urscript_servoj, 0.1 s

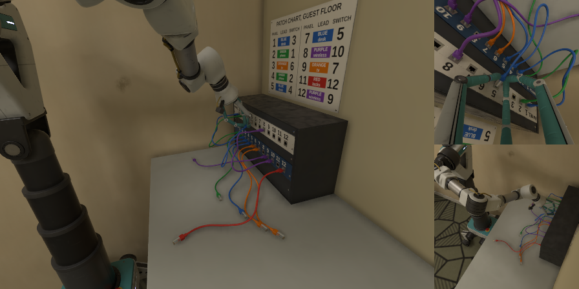R joints 97 22 -124 100 48 -40 -6, 698 48 1002, 51 27 -81, -37 93 7, 7, tips 0 -21 198, 4 2 200, -4 1 200. Torso joints 481. Base. Camera 395 -685 1262, 22 89 -40, 96 -27 -6
servoj([1.6845, 0.3850, -2.1712, 1.7449, 0.8436, -0.7048, -0.1005])
rq_move(245)
set_thumb([0.000, -0.021, 0.198])
set_index([0.004, 0.002, 0.200])
set_middle([-0.004, 0.001, 0.200])
set_torso([0.481])
set_base([0.000, 0.000, 0.0000])

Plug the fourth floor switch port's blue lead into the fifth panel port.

servoj([1.6970, 0.3700, -2.1738, 1.7311, 0.9015, -0.7064, -0.1191])
rq_move(239)
set_thumb([0.000, -0.012, 0.196])
set_index([-0.010, -0.005, 0.193])
set_middle([0.010, -0.006, 0.193])
